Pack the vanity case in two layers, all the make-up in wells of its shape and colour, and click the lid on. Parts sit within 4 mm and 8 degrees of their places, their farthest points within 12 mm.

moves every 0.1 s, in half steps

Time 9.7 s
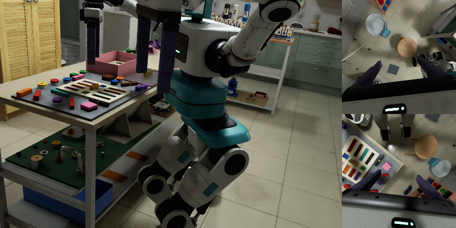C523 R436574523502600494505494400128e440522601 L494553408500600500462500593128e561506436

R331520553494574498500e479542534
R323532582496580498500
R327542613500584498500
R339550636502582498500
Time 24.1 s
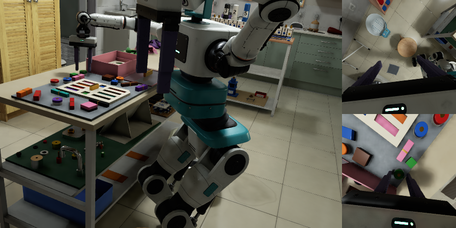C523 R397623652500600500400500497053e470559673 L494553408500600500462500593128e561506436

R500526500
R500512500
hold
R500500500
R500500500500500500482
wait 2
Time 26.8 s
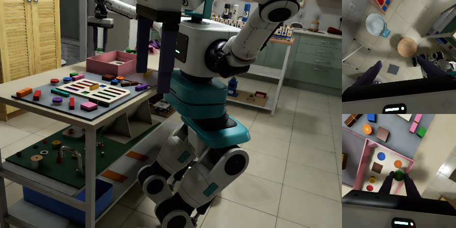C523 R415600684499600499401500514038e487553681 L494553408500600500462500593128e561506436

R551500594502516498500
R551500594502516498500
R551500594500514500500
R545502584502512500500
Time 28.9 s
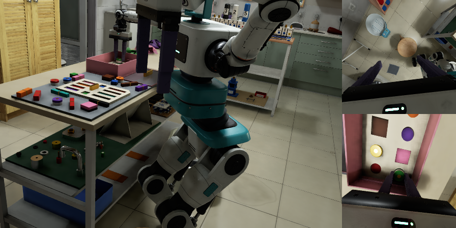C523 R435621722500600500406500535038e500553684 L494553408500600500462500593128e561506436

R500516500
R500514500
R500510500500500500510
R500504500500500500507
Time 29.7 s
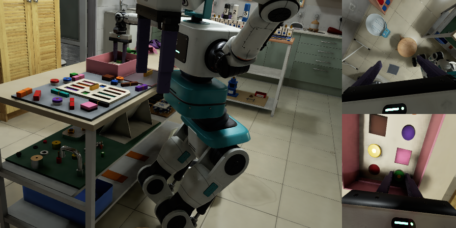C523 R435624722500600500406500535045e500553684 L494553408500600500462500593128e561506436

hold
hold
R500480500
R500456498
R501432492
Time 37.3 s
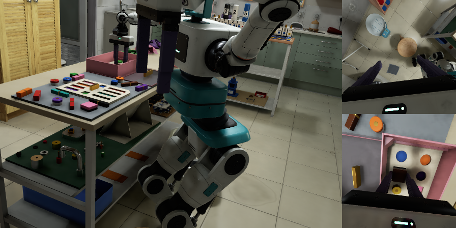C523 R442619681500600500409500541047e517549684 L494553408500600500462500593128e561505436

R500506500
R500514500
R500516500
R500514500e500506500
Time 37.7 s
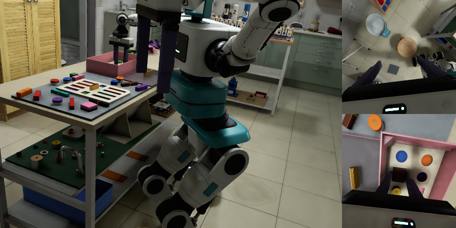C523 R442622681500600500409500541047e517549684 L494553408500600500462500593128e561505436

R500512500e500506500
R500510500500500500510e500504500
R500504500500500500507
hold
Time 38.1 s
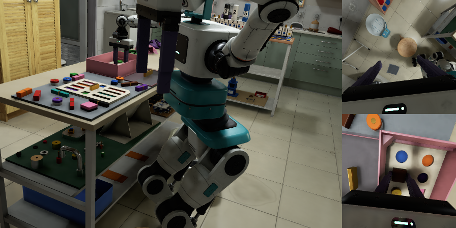C523 R442624681500600500409500541055e517550684 L494553408500600500462500593128e561506436

hold
hold
hold
R500480500
R500458498
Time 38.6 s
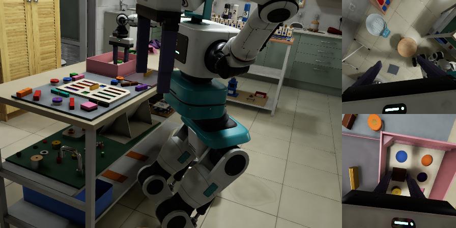C523 R442621681500600500409500541054e517550684 L494553408500600500462500593128e561506436

R500436494
R501422486e498496500
R504428474e496504502
R505446460500502500500e492502501
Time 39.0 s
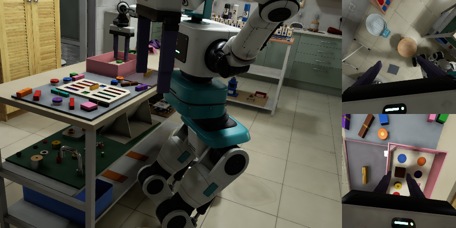C523 R443606677499600500409499541054e517549684 L494552408500600500462500593128e561506436

R506468444
R510486429500504498500
R513496415498504498500
R511500407498504500500
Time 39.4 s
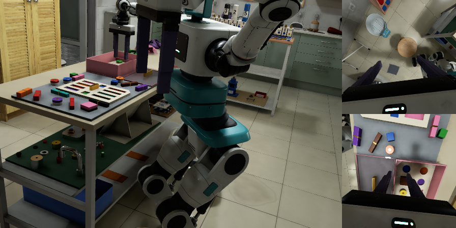C523 R445603661500600500410500543054e516548684 L494553408500600500462500593128e561505436

R511500409498504500500e478506502
R512504419498504500500e476510502
R509512433498504500500
R506520446
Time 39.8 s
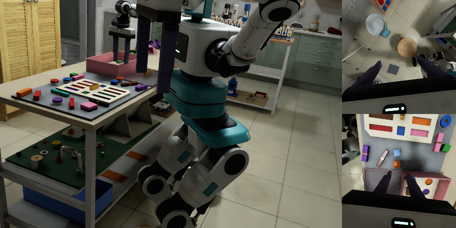C523 R447604644500600500411500546054e510549684 L494553408500600500462500593128e561505436

R505534460
R504546472500502500500
R503548484
R501542492
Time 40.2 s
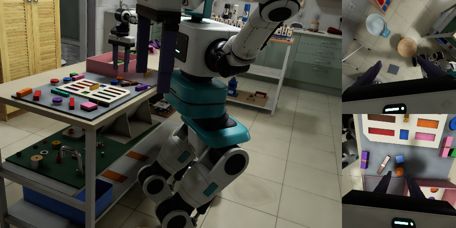C523 R448614639500600501412500547054e508549684 L494553408500600500462500593128e561505436

R500530498
R500520500
R500510502
R498504500
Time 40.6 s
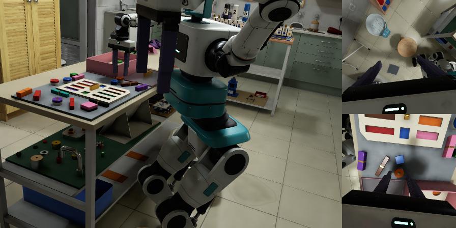C523 R448618639500600500412500547054e508548684 L494553408500600500462500593128e561505436

R500502500
hold
hold
hold
R500518500
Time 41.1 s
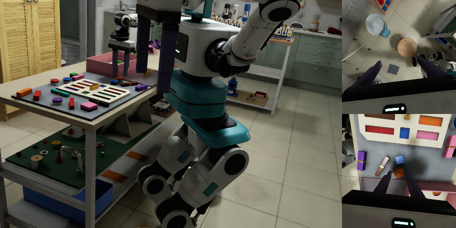C523 R448618639500600500412500547054e508548684 L494553408500600500462500593128e561505436

R500536500
R500536500
R500524500
R500512500
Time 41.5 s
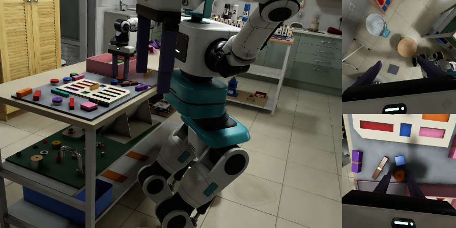C523 R448625639500600500412500547054e507547684 L494553408500600500462500593128e561505436

R500504500
hold
R500500500500500500481
hold
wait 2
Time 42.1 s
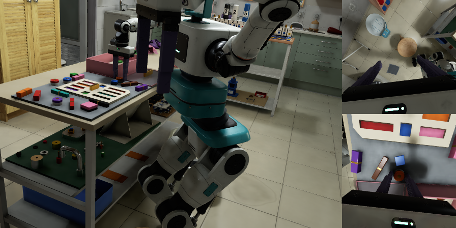C523 R448625639500600500412500547038e507547684 L494553408500600500462500593128e561505436

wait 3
R500500500500500500496
hold
hold
R500478500e502510500
R500452500
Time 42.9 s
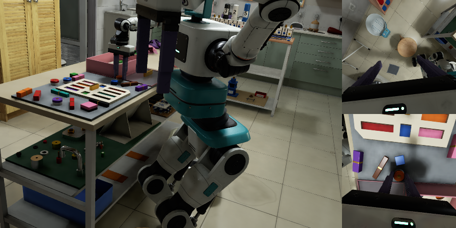C523 R448622639500600500412500547038e507548684 L494553408500600500462500593128e561505436

R498428500
R498416502
R491420507
R482434519
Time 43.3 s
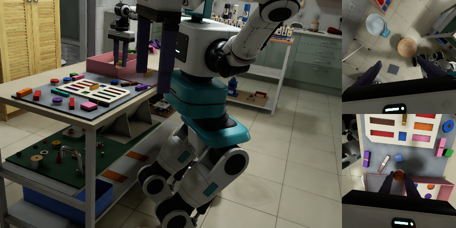C523 R447605640499600500412499547038e507549684 L494553408500600500462500593128e561505436

R469456536
R454474550
R441490565e472506498
R434498575e470508498
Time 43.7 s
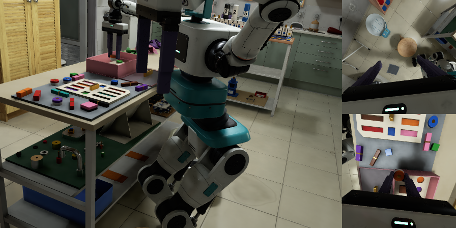C523 R436600652501600499412501547038e502550684 L494553408500600500462500593128e561506436

R432502579e468508497
R432502577
R438502567
R449506556
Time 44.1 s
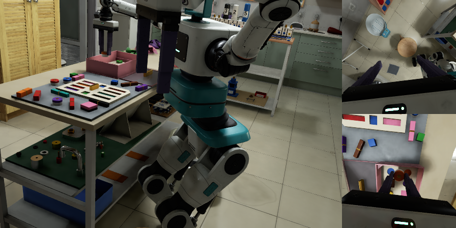C523 R422600667501600499412501547038e494551683 L494553408500600500462500593128e561505436

R460518545
R469532538
R476548528
R482558521
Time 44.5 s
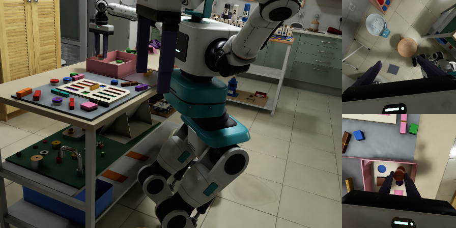C523 R416609675500600500412500547038e490551682 L494553408500600500462500593128e561505436

R489558511
R496550506
R498536502
R500522500
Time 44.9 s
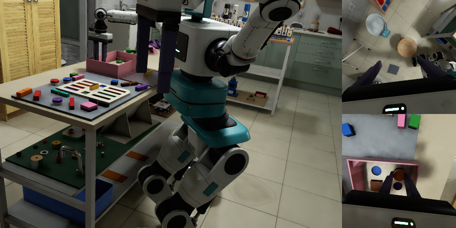C523 R415618676500600500412500547038e490551681 L494553408500600500462500593128e561505436

R500512498
hold
R500502500
hold
hold
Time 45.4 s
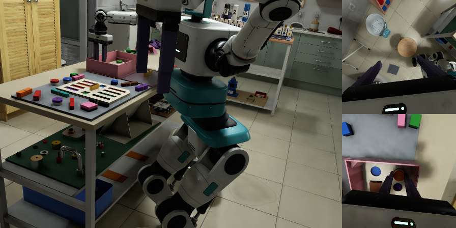C523 R415620676500600500412500547038e490551682 L494553408500600500462500593128e561505436

hold
R500506500
R500512500
R500516500
R500516500
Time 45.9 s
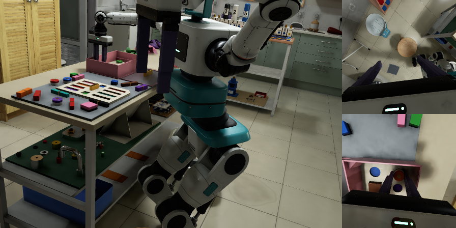C523 R415622676500600500412500547038e490551681 L494553408500600500462500593128e561505436

R500512500
R502508500500500500510
R502506500500500500507
R500502500
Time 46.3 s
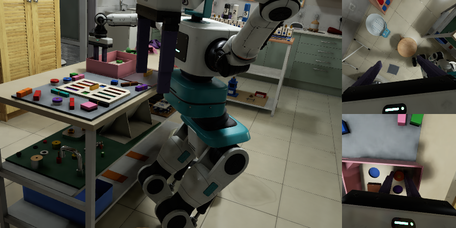C523 R415624676500600500412500547038e490551681 L494553408500600500462500593128e561505436

hold
hold
hold
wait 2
R500478500
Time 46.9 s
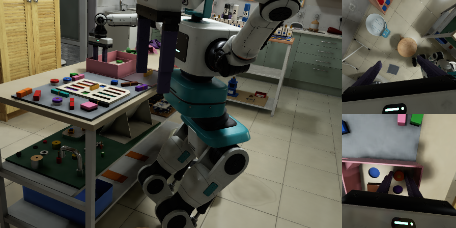C523 R415624676500600500412500547045e490551681 L494553408500600500462500593128e561505436

R498454498
R496432494e496510500
R493420487500500500508
R486430475
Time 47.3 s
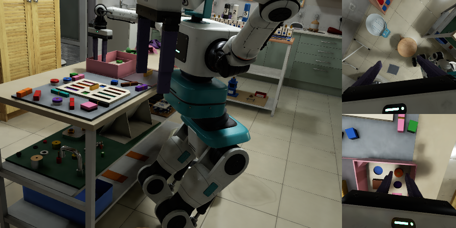C523 R414610674499600500412499547045e489552681 L494553408500600500462500593128e561505436

R481450460
R470474445
R461494431
R456504418
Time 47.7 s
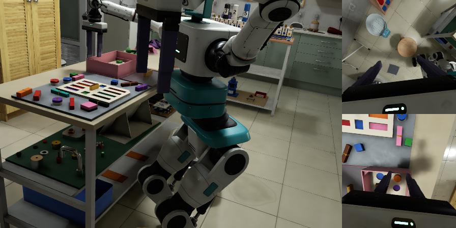C523 R408603663500600500412500547053e479554678 L494553408500600500462500593128e561505436

R453506410
R449508406
R449508406
R449506408
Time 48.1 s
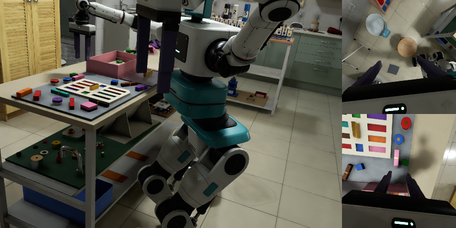C523 R397605643500600500412500547053e464557670 L494553408500600500462500593128e561505436

R451506406
R451506406
R451508408
R451510410
